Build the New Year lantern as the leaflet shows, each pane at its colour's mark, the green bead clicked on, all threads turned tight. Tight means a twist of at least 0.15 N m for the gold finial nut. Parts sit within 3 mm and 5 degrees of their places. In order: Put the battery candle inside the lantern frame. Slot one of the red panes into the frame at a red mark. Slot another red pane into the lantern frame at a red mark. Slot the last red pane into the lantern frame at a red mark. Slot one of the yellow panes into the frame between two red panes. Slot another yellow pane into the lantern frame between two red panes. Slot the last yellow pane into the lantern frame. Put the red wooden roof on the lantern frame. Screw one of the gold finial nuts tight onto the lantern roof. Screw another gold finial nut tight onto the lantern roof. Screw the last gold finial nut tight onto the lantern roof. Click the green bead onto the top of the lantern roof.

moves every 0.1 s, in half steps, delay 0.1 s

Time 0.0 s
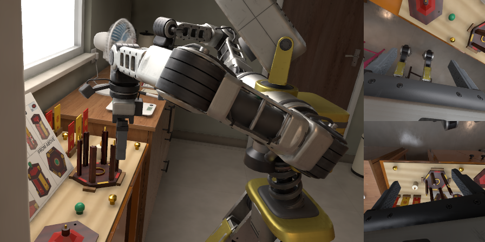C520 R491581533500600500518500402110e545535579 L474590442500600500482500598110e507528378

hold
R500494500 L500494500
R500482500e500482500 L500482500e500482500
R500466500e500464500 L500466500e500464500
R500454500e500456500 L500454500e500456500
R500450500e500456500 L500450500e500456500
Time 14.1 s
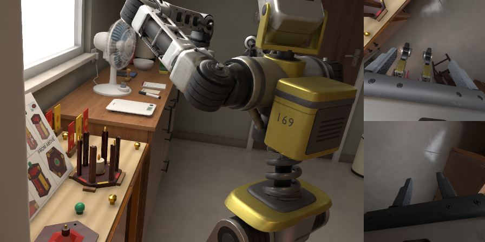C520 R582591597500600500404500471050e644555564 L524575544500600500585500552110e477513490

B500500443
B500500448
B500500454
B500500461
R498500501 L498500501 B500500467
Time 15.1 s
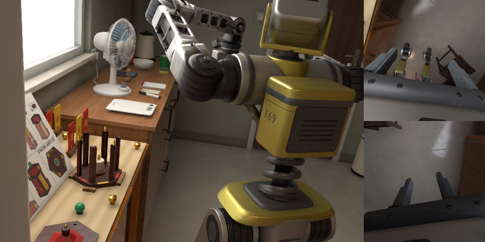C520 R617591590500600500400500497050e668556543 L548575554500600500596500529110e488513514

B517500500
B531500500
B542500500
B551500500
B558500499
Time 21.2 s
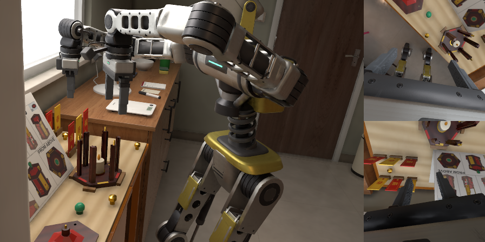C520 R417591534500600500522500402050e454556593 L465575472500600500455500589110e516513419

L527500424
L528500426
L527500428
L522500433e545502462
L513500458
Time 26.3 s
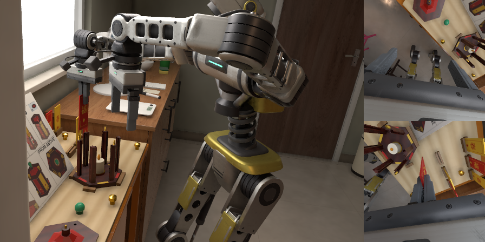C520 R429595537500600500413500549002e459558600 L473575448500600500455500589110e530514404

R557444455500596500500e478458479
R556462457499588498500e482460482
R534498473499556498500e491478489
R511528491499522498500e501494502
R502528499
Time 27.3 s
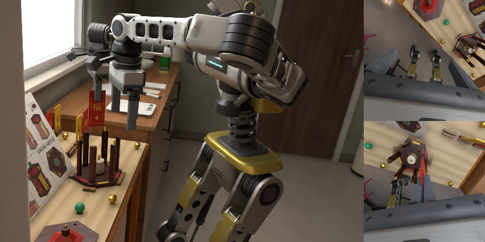C520 R440592529500600500456500590002e456551597 L473575448500600500455500589110e530514404

R497522499
R499520498
R500518500
R500516500
R500510500
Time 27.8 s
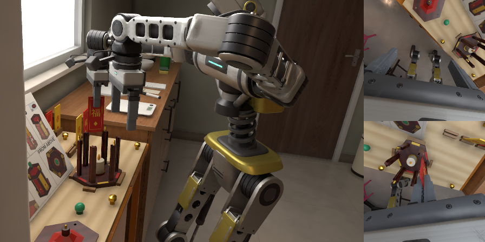C520 R440597528500600500457500590002e456553598 L473575448500600500455500589110e530514404

hold
hold
hold
R500522500
R500550500
R500576500
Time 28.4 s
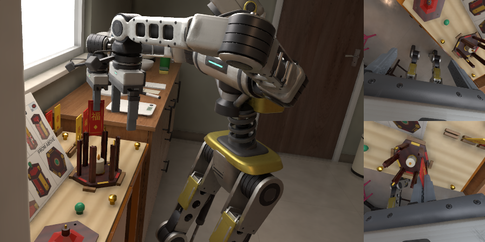C520 R440603528500600500457500590002e457555598 L473575448500600500455500589110e530514404

R500590500
R500594500
R500588500
R500566500
R500540500
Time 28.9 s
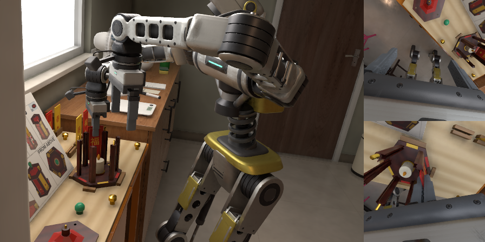C520 R439626528500600500457500590002e459563597 L473575448500600500455500589110e530514404

R500518500
hold
R500500500
hold
R500500500500500500520
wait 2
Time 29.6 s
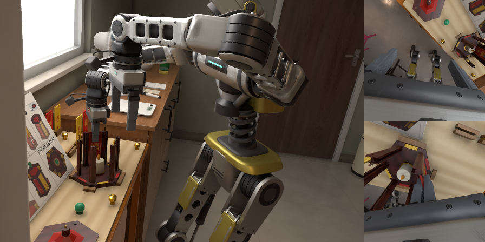C520 R439629528500600500457500590019e459564597 L473575448500600500455500589110e530514404

hold
hold
hold
R500456500
R498416505500496500503
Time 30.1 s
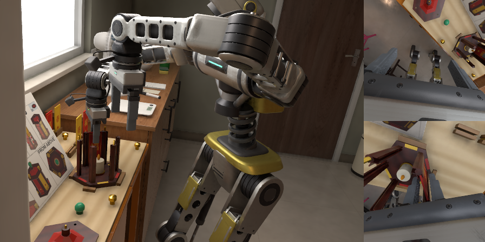C520 R440628528500600500457500590022e459563598 L473575448500600500455500589110e530514404

R488418533500480500500
R476442562500464500500
R467466583500458500500
R465484593500456500500
R464494595500456500500
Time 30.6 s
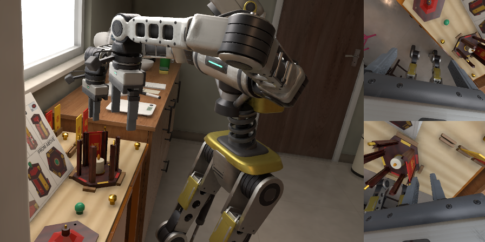C520 R434611543500600500435500576025e466553610 L473575448500600500455500589110e530514404

R461498594500456500500
R461500594500456500500
R461502594500454500500
R464504595502454499500
R464506595502456499500
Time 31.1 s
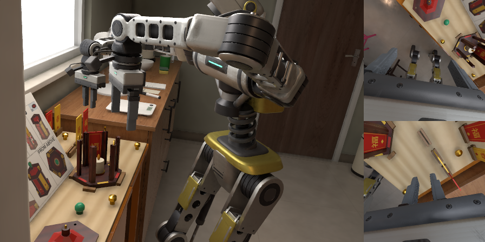C520 R423611569500600500409500542025e476548619 L473575448500600500455500589110e530514404

R463512593500456500500
R465520588500458500500
R479534559501470502500
R491544525501484502500
R497532508
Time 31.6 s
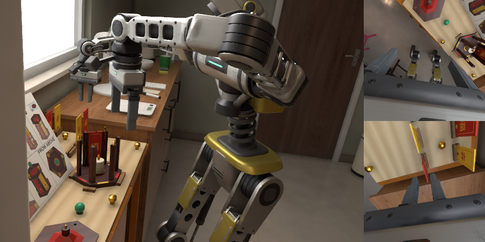C520 R415617590500600500400500510025e478547621 L473575448500600500455500589110e530514404

hold
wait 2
R499500498
hold
R499500498
R499500498
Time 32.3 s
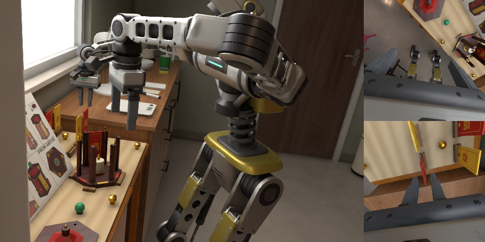C520 R415619590500600500400500508025e478547621 L473575448500600500455500589110e530514404

hold
hold
R502518499
R504538500
R504548500
R503548501
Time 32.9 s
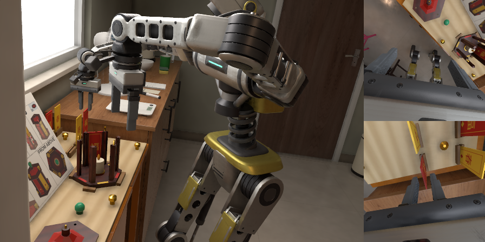C520 R415626590500600500400500508025e477549620 L473575448500600500455500589110e530514404

R500538500
R500526500
R500514500
hold
hold
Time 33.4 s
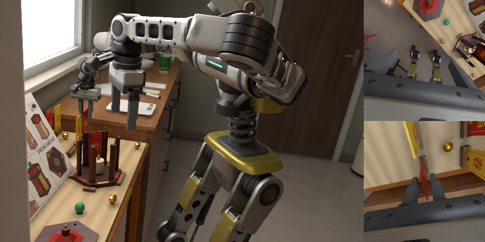C520 R415633590500600500400500508025e476551619 L473575448500600500455500589110e530514404

R500500500500498500475
hold
hold
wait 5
R501498502
hold
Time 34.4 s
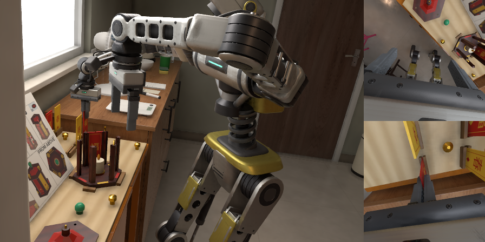C520 R416633590500600500400500507002e476551619 L473575448500600500455500589110e530514404

hold
hold
R500470500
R504440498
R523430482
R546434464
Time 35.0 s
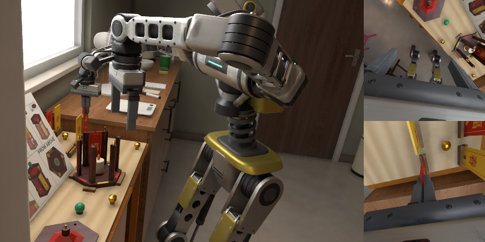C520 R416624590500600500400500507002e479547621 L473575448500600500455500589110e530514404

R558442452
R566452445
R565458438
R563460433
R560460430
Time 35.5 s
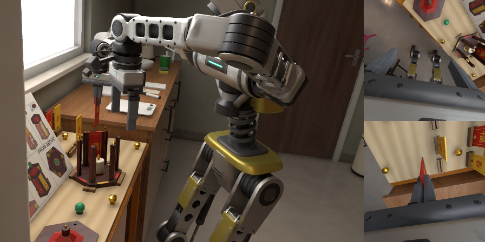C520 R433610575499600501400499507002e484542625 L473575448500600500455500589110e530514404

R558460426
R553460424
R548462422
R544464419e447520466
R541464416e437518452
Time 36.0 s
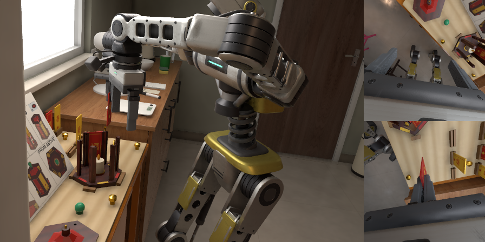C520 R448599554500600500400500507002e475547619 L473575448500600500455500589110e530514404

R538464413e429518438
R533466413
R527466409
R524470406
R519480405e441498399
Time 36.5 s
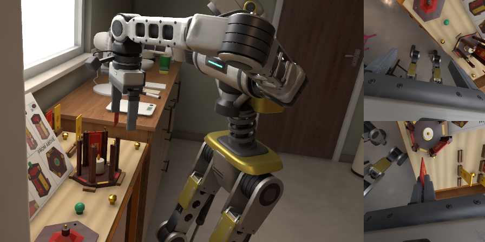C520 R457589530500600500400500507002e456551597 L473575448500600500455500589110e530514404

R515492411e455484406
R509512442e476494443
R502528480e496508484
R501524497
L500500500
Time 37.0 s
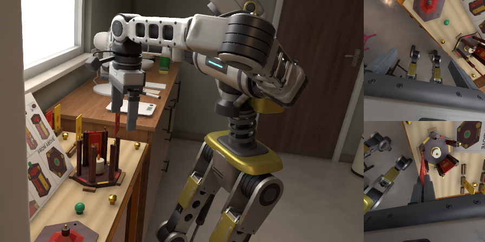C520 R460590514500600500400500508002e450550584 L473575448500600500455500589110e530514404

hold
hold
R500510500
R499520498
R499522498
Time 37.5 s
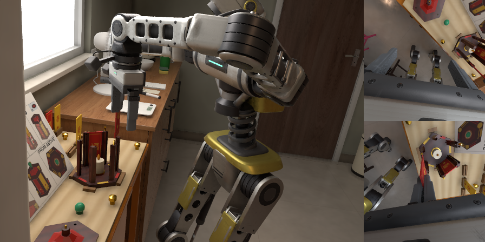C520 R460593514500600500400500507002e450552584 L473575448500600500455500589110e530514404

R500520500
R500518500
R500516500
R500510500
hold
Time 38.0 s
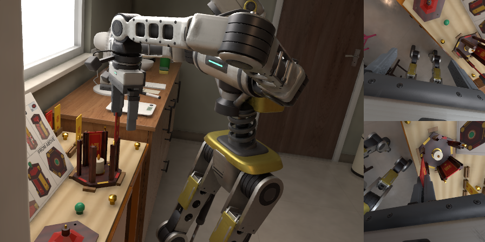C520 R460598514500600500400500507002e450554585 L473575448500600500455500589110e530514404

hold
R500522500
R500548500
R500574500
R500592500
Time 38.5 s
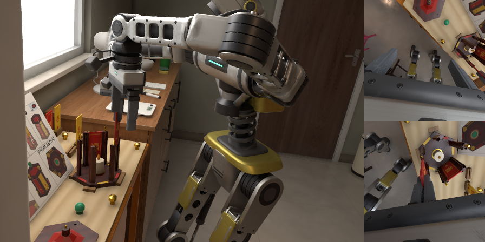C520 R460605514500600500400500507002e451558585 L473575448500600500455500589110e530514404

R500596500
R500588500
R500564500
R500540500
R500518500
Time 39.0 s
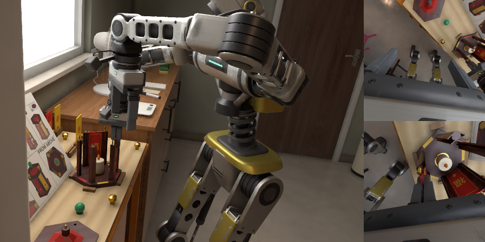C520 R460627514500600500400500507002e454567585 L473575448500600500455500589110e530514404

hold
hold
R500500500500502500520
hold
R500500500500500500500
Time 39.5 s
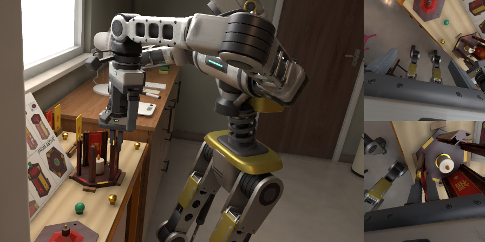C520 R460629514500600500400500508022e454567585 L473575448500600500455500589110e530514404

hold
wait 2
R498452501
R493410505500500500503
R468418526
R440446549
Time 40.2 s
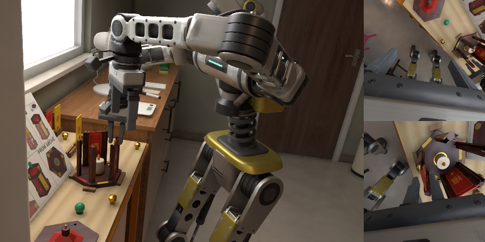C520 R459617515500600500400500508025e453561589 L473575448500600500455500589110e530514404

R421468561
R416482563
R415490566
R413494566
R413498566
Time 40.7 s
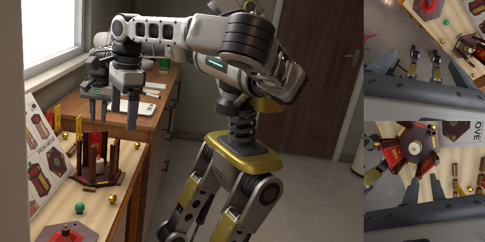C520 R437610532500600500400500508025e459554602 L473575448500600500455500589110e530514404

R415498566
R415500566e508486514
R415502566
R413502566
R413502566
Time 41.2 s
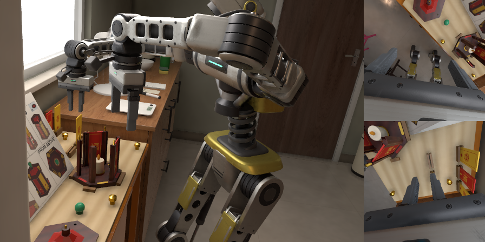C520 R413610551501600500400501508025e461552604 L473575448500600500455500589110e530514404

R415504566
R414508564
R414512564
R419520560
R445538540
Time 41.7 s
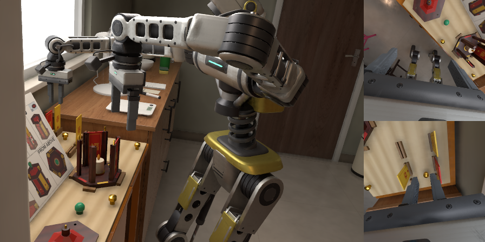C520 R389612569501600500400501508025e455554594 L473575448500600500455500589110e530514404

R473548518
R491534504
R497514499
R500502500
hold
